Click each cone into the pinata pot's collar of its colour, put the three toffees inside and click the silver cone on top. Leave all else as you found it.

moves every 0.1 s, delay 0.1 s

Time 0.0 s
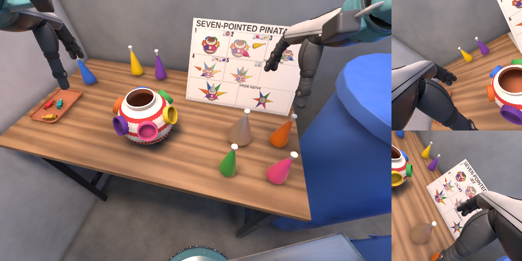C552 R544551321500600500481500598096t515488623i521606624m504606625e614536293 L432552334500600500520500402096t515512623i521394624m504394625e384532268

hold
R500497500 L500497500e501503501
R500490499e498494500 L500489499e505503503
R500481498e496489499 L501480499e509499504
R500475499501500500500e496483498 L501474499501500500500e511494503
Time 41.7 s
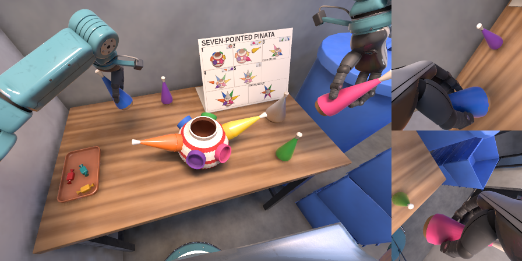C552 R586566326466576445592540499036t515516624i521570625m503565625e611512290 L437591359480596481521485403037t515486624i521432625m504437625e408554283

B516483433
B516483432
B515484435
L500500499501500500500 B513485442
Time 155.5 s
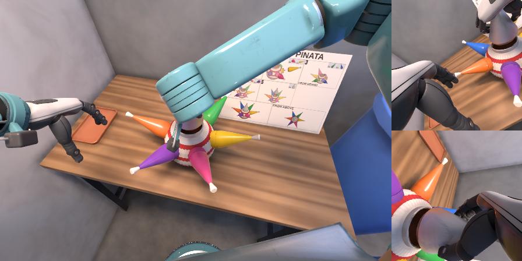C552 R494583335540582541427501568056t515509624i521582625m504577625e559514315 L438580308512599498485500401089t515505625i521402626m504401626e371552244

R500505502499500501500
R500506502
R500506502500500501500
R500506501500500501500
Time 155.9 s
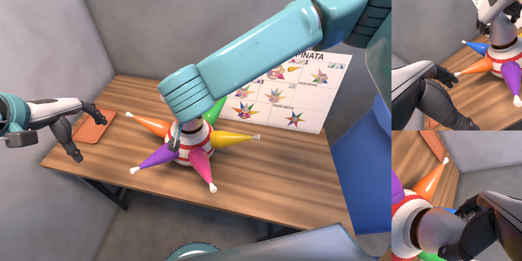C552 R494585336539582541427501569056t515509624i521582625m504577625e559516315 L438580308512599498485500401089t515505625i521402626m504401626e371552244

R500505500
R500505500
R500506500
R500506500
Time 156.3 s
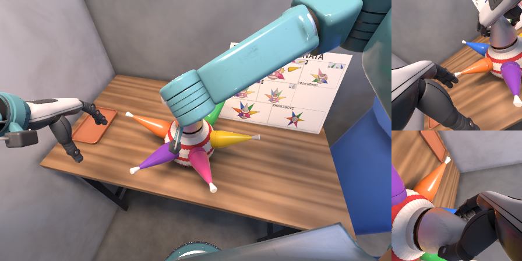C552 R494587336539583541427500568056t515509624i521582625m504577625e559517316 L438580308512599498485500401089t515505625i521402626m504401626e371552244

R500506500
R500505500
R500505500
R500506500
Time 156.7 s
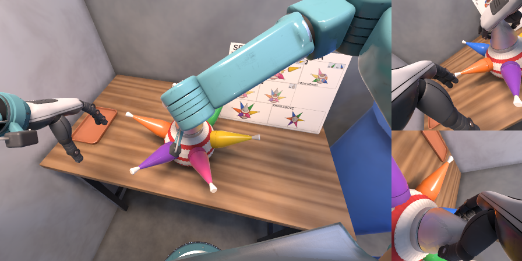C552 R494590336539583541427500569056t515509624i521582625m504577625e559519316 L438580308512599498485500401089t515505625i521402626m504401626e371552244

R500506500
R500508500
R501510500
R501512500
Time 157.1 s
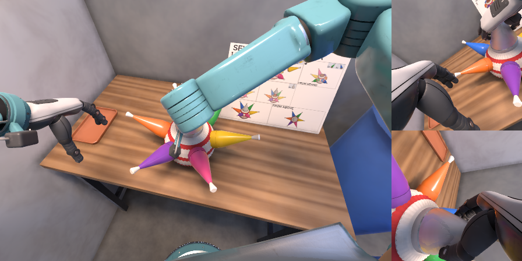C552 R494591336539583541427500569056t513508624i520582625m503577625e558520317 L438580308512599498485500401089t515505625i521402626m504401626e371552244

R502513500
R500500501500500500500
R501500501499499500500
R501501501499499500500
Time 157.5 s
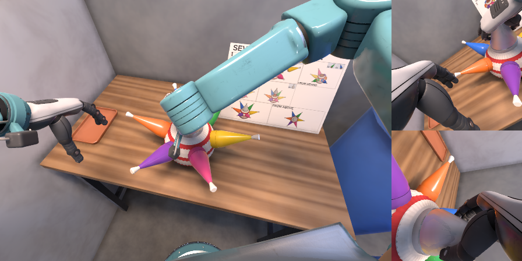C552 R494591336539582542428499569056t512507624i520581625m503576625e557520317 L438580308512599498485500401089t515505625i521402626m504401626e371552245

hold
hold
R500502500
R501502500499500500500t502529496
R501501500
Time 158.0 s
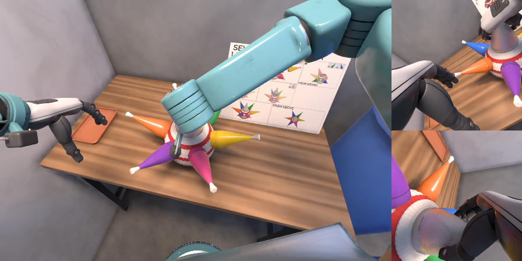C552 R494591336538583542427499568056t513508624i521581625m504576625e558519316 L438580308512599498485500401089t515505625i521402626m504401626e371552244

R501499500499500499500
R501498500
R501498500
hold
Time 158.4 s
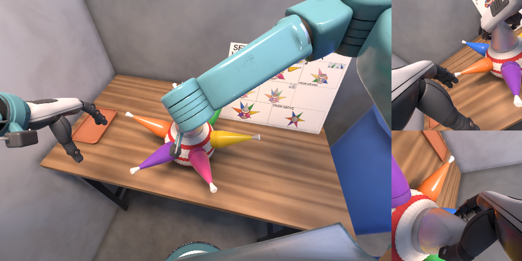C552 R494590336539583541427500568056t514508624i521582625m504576625e558519316 L439580308512599498485500401089t515505625i521402626m504401626e371552244

R500498500
Rt500528496
hold
R500498499t499523498i500486499m500493499
Rt500509500i500495500m500497500
R500497499t500499500i499500500m500500499
R499497499t500498500i500501500m500501500
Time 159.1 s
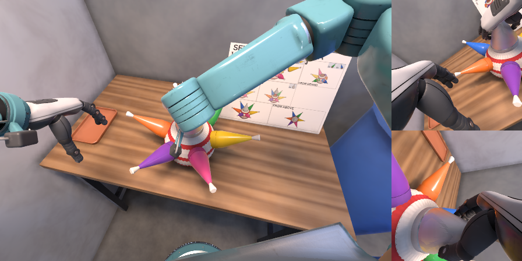C552 R494590336539583541427500568057t515508624i521583625m504577626e559519316 L438580308512599498485500401089t515505625i521402626m504401626e371552244

R499497499t500498500i500502500m500502500
R498493497t500497500i500503500m500503500
R496487496t500496500i500505500m500509500
R494477492t500492500i500510500m500514500
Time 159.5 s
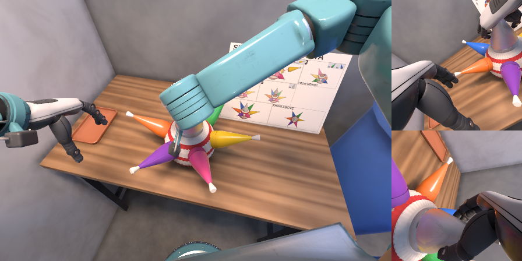C552 R494588335539583541427500568061t515506624i521585625m504579625e558518316 L438580308512599498485500401089t515505625i521402626m504401626e371552244

R493469488t501488500i500513500m500517500
R497464482t501486499i500513500m500518500
R502462478t500489498i500508499m500514499
R507464475t500495499i500506499m500508500
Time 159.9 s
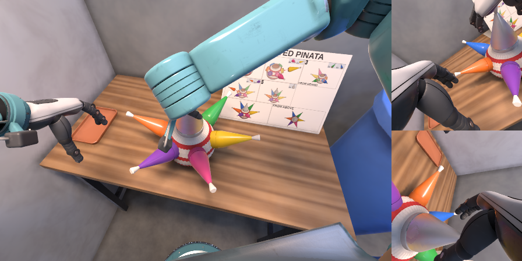C552 R492576330539583541427500568091t515493624i521600626m504598626e557510313 L439580308512599498485500401089t515505625i521402626m504401626e371552244

R510468474i500504499
R510474478
R507481484
R504489491
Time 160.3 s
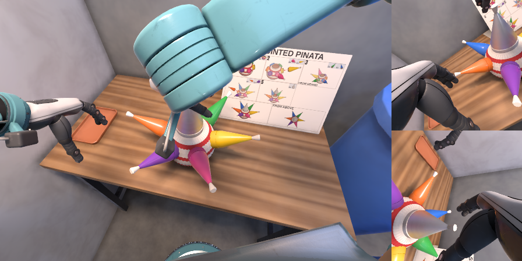C552 R495561319538583541427500568096t515488623i521606624m504607626e561500309 L438580308512599498485500401089t515505625i521402626m504401626e371552244

hold
hold
hold
hold
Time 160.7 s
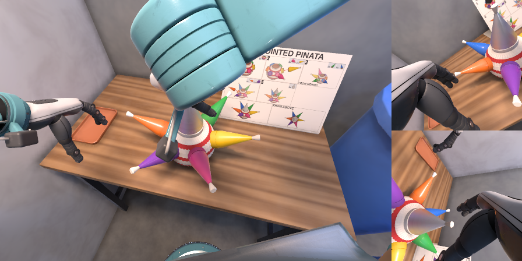C552 R496559318539583541427500568096t515488623i521606624m504606626e561499308 L438580308512599498485500401089t515505625i521402626m504401626e371552244

hold
hold
hold
hold
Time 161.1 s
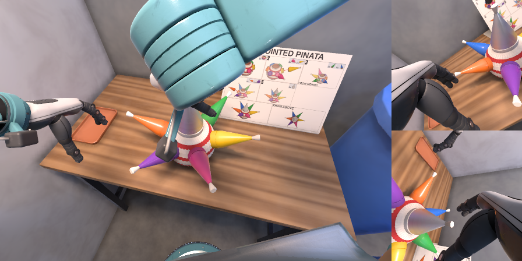C552 R496559318539583541427500568096t515488623i521606624m504606626e561499308 L438580308512599498485500401089t515505625i521402626m504401626e371552244

hold
hold
hold
hold
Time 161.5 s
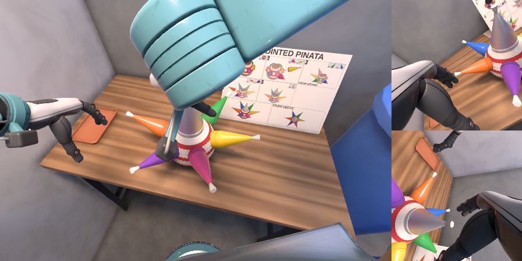C552 R496559318539583541427501568096t515488623i521606624m504606626e561499308 L438580308512599498485500401089t515505625i521402626m504401626e371552244

done
